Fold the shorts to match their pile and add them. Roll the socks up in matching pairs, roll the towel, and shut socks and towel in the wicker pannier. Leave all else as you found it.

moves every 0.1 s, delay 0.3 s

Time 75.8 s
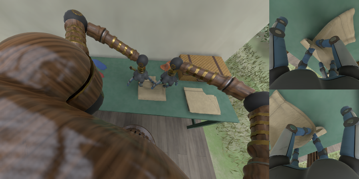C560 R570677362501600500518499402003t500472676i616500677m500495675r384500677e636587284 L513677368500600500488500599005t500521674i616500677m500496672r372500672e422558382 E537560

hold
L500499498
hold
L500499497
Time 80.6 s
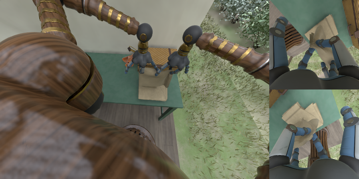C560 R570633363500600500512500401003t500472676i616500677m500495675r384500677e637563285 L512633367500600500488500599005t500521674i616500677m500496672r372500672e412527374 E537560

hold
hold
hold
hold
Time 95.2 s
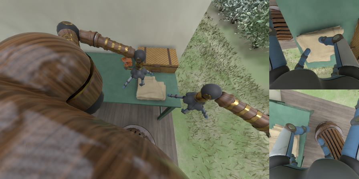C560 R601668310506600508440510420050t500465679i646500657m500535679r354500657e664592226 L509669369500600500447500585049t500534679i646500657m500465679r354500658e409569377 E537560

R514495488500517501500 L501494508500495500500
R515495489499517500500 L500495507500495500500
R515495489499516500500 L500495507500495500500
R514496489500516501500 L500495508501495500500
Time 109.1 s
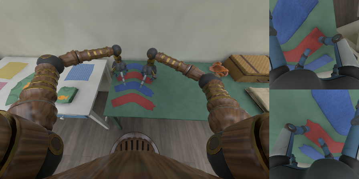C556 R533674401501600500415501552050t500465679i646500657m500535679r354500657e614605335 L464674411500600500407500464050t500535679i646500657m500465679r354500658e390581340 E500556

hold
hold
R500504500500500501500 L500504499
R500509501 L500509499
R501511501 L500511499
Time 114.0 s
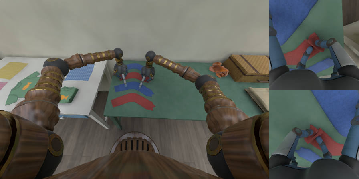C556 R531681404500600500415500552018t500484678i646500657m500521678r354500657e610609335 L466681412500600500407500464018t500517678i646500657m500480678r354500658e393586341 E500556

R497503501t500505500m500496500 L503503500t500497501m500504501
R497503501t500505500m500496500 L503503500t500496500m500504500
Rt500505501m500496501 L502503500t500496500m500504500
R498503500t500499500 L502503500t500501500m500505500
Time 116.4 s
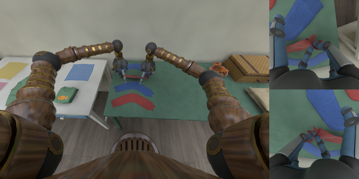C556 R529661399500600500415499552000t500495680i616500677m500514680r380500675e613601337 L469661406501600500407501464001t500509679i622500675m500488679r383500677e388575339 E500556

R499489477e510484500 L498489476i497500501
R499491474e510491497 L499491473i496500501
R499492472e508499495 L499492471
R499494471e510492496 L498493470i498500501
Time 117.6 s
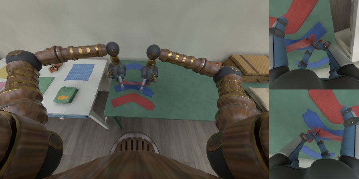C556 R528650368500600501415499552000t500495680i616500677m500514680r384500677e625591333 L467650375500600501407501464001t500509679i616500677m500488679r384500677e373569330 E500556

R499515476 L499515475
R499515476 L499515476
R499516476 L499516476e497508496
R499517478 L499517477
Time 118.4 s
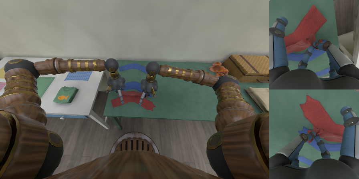C556 R527663348500600500415500552000t500495680i616500677m500514680r384500677e628602327 L467663354500600500407500464001t500509679i616500677m500488679r384500677e367577325 E500556

R500521483 L499522482
R499523483 L499523483
R499519487 L500518486
R500509493 L500509492
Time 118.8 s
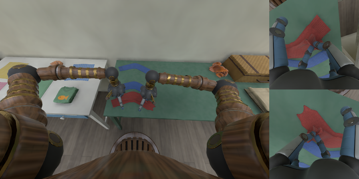C556 R527672339500600500415500552000t500495680i616500677m500514680r384500677e629607323 L466672345500600500407500464001t500509679i616500677m500488679r384500677e366583322 E500556

hold
hold
R500499499
hold
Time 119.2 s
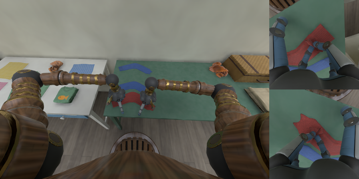C556 R526680335500600500415500552000t500495680i616500677m500514680r384500677e630611321 L466680340500600500407500464001t500509679i616500677m500488679r384500677e366589320 E500556

R500500497 L500500498
R500502494 L500501496
R500503494 L501502495
R500501496
L500500498
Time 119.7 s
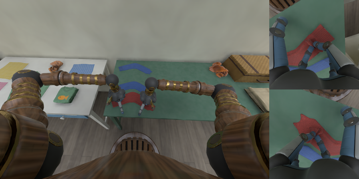C556 R526680334500600500415500552000t500495680i616500677m500514680r384500677e630612320 L466680340500600500407500464001t500509679i616500677m500488679r384500677e366589320 E500556

hold
hold
R501500499t500512493i501500500m500483490r499500499 L499500499t500489494i501500500m500515491r499500500
R503500498t500500497i510500495m500494494r490500495 L498500499t500500497i510500495m500504495r490500495
R503500498t500482500i520500489m500511498r483500491 L497500498t500516500i523500486m500487499r483500491
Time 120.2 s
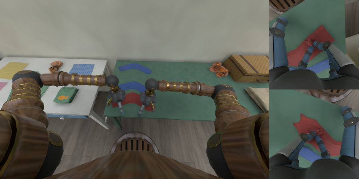C556 R526680333500600500415500552000t500495680i616500677m500514680r384500677e630612320 L466680339500600500407500464001t500509679i616500677m500488679r384500677e366589320 E500556

R503500498t500472499i522500486m500520499r478500487 L497500498t500523500i522500486m500478500r479500487
R502499497i519500487m500522501r482500488 L497499498t500521501i516500489m500476502r482500488
R502499497t500484499i513500490m500514501r487500490 L497499498t500514500i512500491m500485501r487500490
R503500497t500494500m500506501r492500493 Lt500506500m500494501r491500493
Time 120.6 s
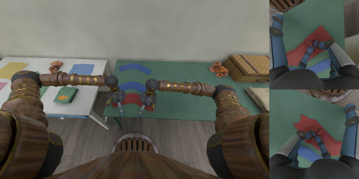C556 R527681332500600500415500552011t500486679i629500670m500517677r372500671e630612319 L465681338500600500407500464013t500517678i630500669m500484677r372500671e365589319 E500556

R503500498t500498500 L498500498
R502499498r496500496 L497500498
R502499497 L497499498e499496500
R503500497r495500496 L498499498
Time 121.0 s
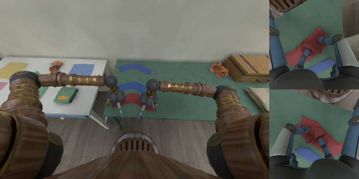C556 R528681332500600500415500552050t500465679i645500658m500535678r357500661e632612318 L464681338500600500407500464050t500535679i646500658m500465679r356500659e364589318 E500556

R503500498r497500497 L498499498
R503499498r497500497 L498500498
R502499498 L497500498
R502500498 L497500498
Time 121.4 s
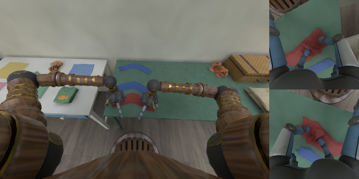C556 R529681331500600500415500552051t500465679i646500658m500535679r357500660e633612318 L463680338500600500407500464050t500535679i646500657m500465679r354500658e363588318 E500556

R502500497 L497499498
R503499497 L498499498
R503499498 L498499498
hold
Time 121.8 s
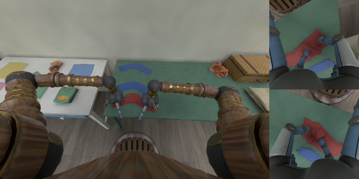C556 R530681330500600500415500552051t500465679i646500658m500535679r354500657e634612317 L462681337500600500407500464050t500535679i646500657m500465679r354500658e362588317 E500556

hold
hold
L490497495
L481495491
L475496489
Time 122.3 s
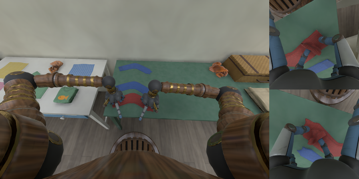C556 R531680330500600500415500552051t500465679i646500658m500535679r354500657e635611316 L461680337500600500407500464050t500535679i646500657m500465679r354500658e361588316 E500556

L473498489
R500500499 L475497492
L479493495
L482484497e487480487
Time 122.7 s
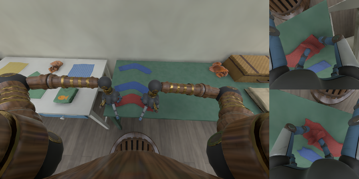C556 R531680330500600500415500552051t500465679i646500658m500535679r354500657e635611316 L454679334500600500407500464051t500535679i646500657m500465679r354500658e355585310 E500556

L484476498
L485474498500500499500
Rm500499500 L484475499501501498500
L483477500501503496500
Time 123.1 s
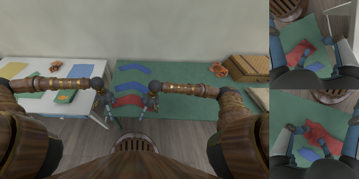C556 R531681330500600500415500552051t500465679i646500658m500535679r354500657e635612316 L445676331501600500407501464051t500535679i646500657m500465679r354500658e348579301 E500556

L482479502501504493500
L482480503502505492500
L481480504502505492500
L482480506502505492500
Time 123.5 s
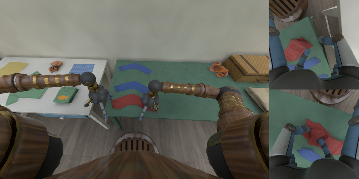C556 R531680330500600500415500552050t500465679i646500658m500535679r354500657e635611316 L437665331504600501406504466051t500535679i646500657m500465679r354500658e341570291 E500556

L482481507502504492500
L481482508502504492500
L481482509502505493500e493495472
L481482511502505493500e496498478
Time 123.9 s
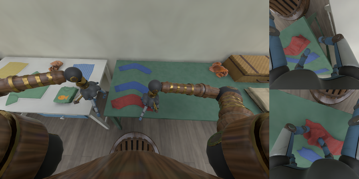C556 R531680330500600500415500552050t500465679i646500658m500534679r354500657e635612316 L430656334516599503405517474051t500535679i646500657m500465679r354500658e335565273 E500556

L481483512501504492500e496502479
L481483513501504492500
L481483514502505492500
L480484515502505492500
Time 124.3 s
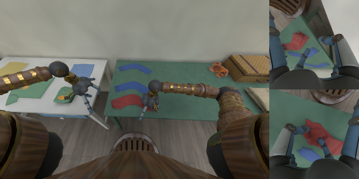C556 R531680330500600500415500552050t500465679i646500658m500534679r354500657e635612316 L421648338528596505406528481051t500535679i646500657m500465679r354500658e332563260 E500556

L482486515502504493500
L489491509501502496500
hold
hold
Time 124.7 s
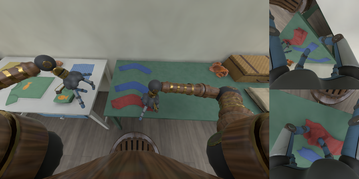C556 R531680330500600500415500552050t500465679i646500658m500534679r354500657e635611316 L413641344540592504409540489051t500535679i646500657m500465679r354500658e331566252 E500556

hold
hold
hold
hold
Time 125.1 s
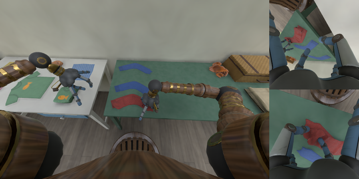C556 R532680330500600500415500552050t500465679i646500658m500534679r354500657e635611316 L410639347543590504410544491051t500535679i646500657m500465679r354500658e331568251 E500556

R501501499
R501502499
R501502499
R501502499m500501500
R501503499
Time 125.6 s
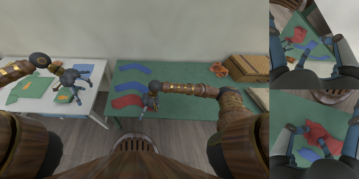C556 R531681330500600500415500552050t500465679i646500658m500534679r354500657e635611316 L410639347543590504410543491051t500535679i646500657m500465679r354500658e331568251 E500556

R501502499
hold
Rm500502501
hold
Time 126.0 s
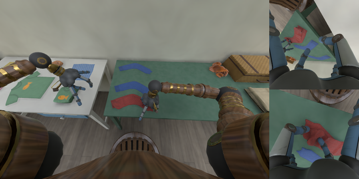C556 R531681330499600500415499552049t500465679i646500658m500534678r354500657e635612316 L410639347543590504410543491051t500535679i646500657m500465679r354500658e331568251 E500556

Rm500502502
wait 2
Rt500505500m500497501
R500502499m500496500
R499502500t500505500m500496500
R499502500t500505500m500496500
R499502500t500505500m500496501
R499502501t500505500
R499502501t500505500m500497501
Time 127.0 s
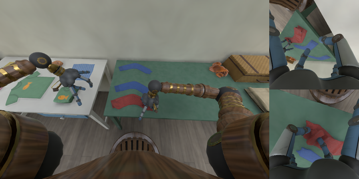C556 R531681331499600500415499552041t500470679i646500658m500530678r354500657e635612316 L410639347543590504410543491051t500535679i646500657m500465679r354500658e331568251 E500556

R499502500t500505500m500496501
R499502500t500505500
R499502501t500505500m500497501
R499502501t500505500m500496501
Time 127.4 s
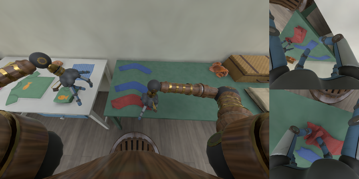C556 R530681331499600500415499552031t500475679i646500658m500525678r354500657e634612317 L410639347543590504410543491051t500535679i646500657m500465679r354500658e331568251 E500556

R499502500t500505500m500497501
R499502500t500505500m500497501
R499502500t500505500m500496501
R499502501t500505500
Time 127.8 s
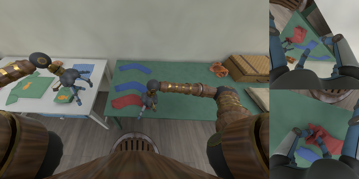C556 R529681332499600500415499552017t500482679i646500658m500519678r354500657e633613318 L410639347543590504410543491051t500535679i646500657m500465679r354500658e331568251 E500556

R499502501t500505500m500496501
R499502500t500506500m500496501
R499502500t500506499m500496500
R499503500t500505497m500496498r501500501
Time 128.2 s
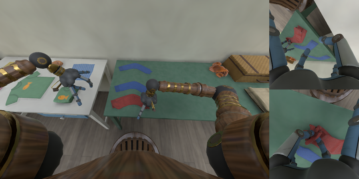C556 R528681332499600500415499552008t500487679i646500658m500515678r354500657e632613319 L410639347543590504410543491051t500535679i646500657m500465679r354500658e331568251 E500556

R499503500t500510495i497500502m500490495r505500504
Rt500513493i493500506m500486492r507500506
R500502500i492500506r508500506
Ri492500506r508500506
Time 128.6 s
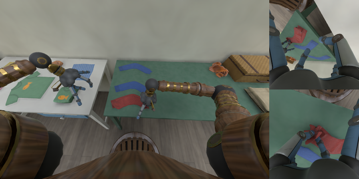C556 R527681333500600500415500552002t500490681i646500658m500512679r354500657e630613320 L410639347543590504410543491051t500535679i646500657m500465679r354500658e331568252 E500556

Ri492500506r508500506
Ri492500505r508500505
Ri492500505r508500505
Ri492500505r508500505
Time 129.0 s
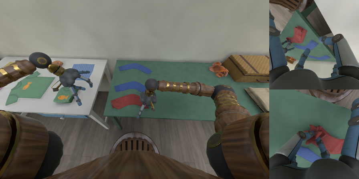C556 R527681333500600500415500552001t500490681i637500665m500511679r363500664e630613320 L410639347543590504410543491051t500535679i646500657m500465679r354500658e331568252 E500556

R500499501499500498500i492500505r508500505
R498494502497500494500i491500505r509500505
R496491503495500491500i493500504r509500504e476486528
R495491503494500490500i495500502r507500503e473475534
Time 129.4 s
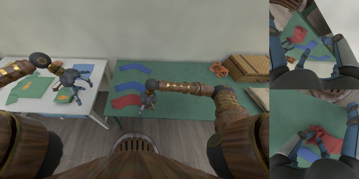C556 R527681333500600500415500552001t500490681i628500671m500511679r372500670e630613320 L410639347543590504410543491051t500535679i646500657m500465679r354500658e331568252 E500556

R495493504494500490500i496500502e472468535
R495495504494500490500e470468533
R495496504493501490500i498500501r501500501e470469530
R494497505493500491500e467468528 L501499499
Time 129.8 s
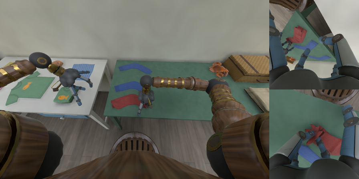C556 R525678334511599493415513552001t500491681i619500676m500511679r382500676e621607330 L410639347543590504410543491051t500535679i646500657m500465679r354500658e331568251 E500556

R493497506494500491500e467475523
R493498505494500491500i499500500e466482519
R494499504494500490500e466484517
R495500505494500490500e465486515
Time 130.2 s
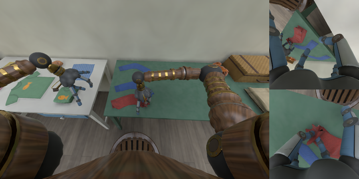C556 R523676336526595484419531550001t500491680i616500677m500512679r384500677e608593343 L410639347543590504410543491051t500535679i646500657m500465679r354500658e331568251 E500556

R494503504494500491500e464488513
R494505504494500491500e462487512
R494506504494500491500e463493509
R495507504494500490500e462498507
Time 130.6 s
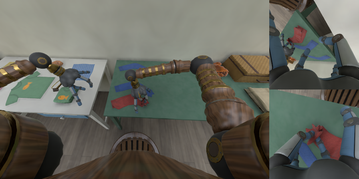C556 R521676338540588475425547546001t500491680i615500677m500511679r384500677e593586350 L410639347543590504410543491051t500535679i646500657m500465679r354500658e331568251 E500556

R497507503496500492500e470498505
Re485499502
R500500499500500500500
hold
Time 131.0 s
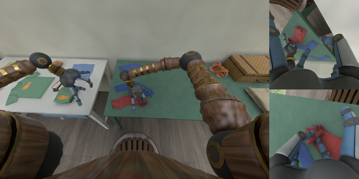C556 R519679340552579467433562541001t500491680i615500677m500511679r384500677e578582354 L410639347543590504410543491051t500535679i646500657m500465679r354500658e331568251 E500556

R501500499
hold
hold
hold
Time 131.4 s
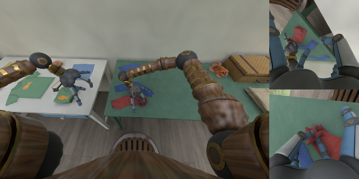C556 R518679340555576466435564540001t500491680i615500677m500511679r384500677e574582354 L410639346543590504410543491051t500535679i646500657m500465679r354500658e332568251 E500556

R502499500
hold
R501500499
hold
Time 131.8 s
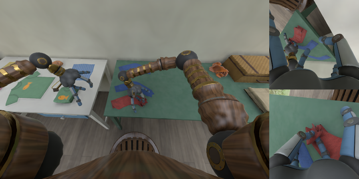C556 R518679340555577466435564541001t500491680i615500677m500511679r384500677e574582354 L410639346543590504410543491051t500535679i646500657m500465679r354500658e332568251 E500556

hold
R501499499503500504500
R501500499505499508500t500507495i505500498m500491494r496500498
R502499499506499510500t500493499i516500491m500504498r483500491
R501499499506500511500t500484500i526500484m500515500r483500491
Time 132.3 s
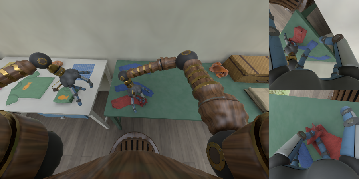C556 R518680340555577466435564541001t500491680i615500677m500511679r384500677e574582354 L410639346543590504410543491051t500535679i646500657m500465679r354500658e331568251 E500556

R500499499506500510500t500481500m500518501r480500487e522493497
R500499500506500510500t500484499i514500490m500516501r486500489
R500498500507500510500t500493499i508500493m500513502r488500490
R500499500506501510500m500511502r492500493
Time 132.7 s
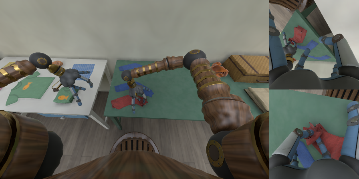C556 R518680340544586473427551545011t500485679i629500670m500515677r371500671e584580353 L410639346543590504410543491051t500535679i646500657m500465679r354500658e331568251 E500556

R499499500506500510500m500509502
R498499501506500510500m500508502
R497498502506500510500
R496498502506500510500m501504502
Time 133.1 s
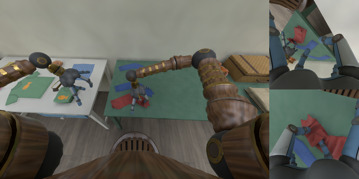C556 R517679341529594483420534549040t500470679i645500658m500529677r355500658e593577352 L410639347543590504410543491051t500535679i646500657m500465679r354500658e331568251 E500556

R497499501m501501502
R499499499501500502500m500497500
Rm500495499
R501500500m500495499
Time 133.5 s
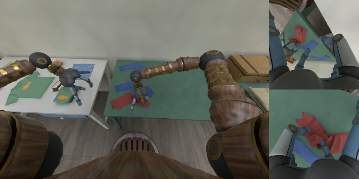C556 R514679343515598491416517551046t500470679i646500657m500535680r354500657e603578349 L410639347543590504410543491051t500535679i646500657m500465679r354500658e331568251 E500556

hold
hold
hold
R501500499501500501500
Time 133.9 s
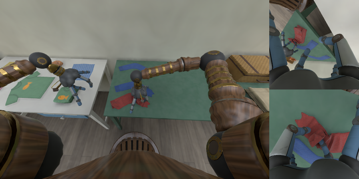C556 R514679343514599491416517551041t500470679i646500657m500531679r354500657e603578348 L410639347543590504410543491051t500535679i646500657m500465679r354500658e331568251 E500556

R501502499503500504500e508499497
R502503498504500507500
R502504498505500509500
R502504498505501509500
R502503498505501508500
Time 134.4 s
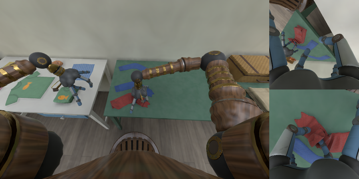C556 R514679343512599493415514552040t500470679i646500657m500530679r354500657e605578348 L410639347543590504410543491051t500535679i646500657m500465679r354500658e331568251 E500556

R502501498504500506500m500502500
R504500497
R506500496501500501500m500502501
R509500494
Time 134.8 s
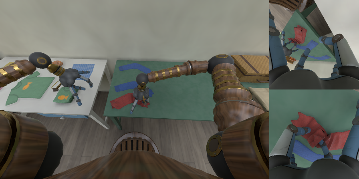C556 R514681343500600500415500553039t500470679i646500657m500528678r354500657e614580343 L410639347543590504410543491051t500535679i646500657m500465679r354500658e331568251 E500556

R511500492
R513500491
R514500491
R514500491
